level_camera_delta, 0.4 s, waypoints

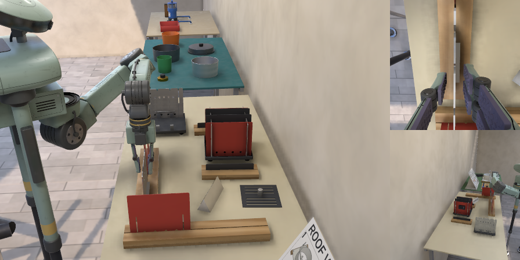R -172 673 1106, 0 100 0, 100 0 6, 24. Base. Camera 805, -1 45 90, 100 2 0

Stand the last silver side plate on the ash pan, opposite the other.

R499511500500500500496
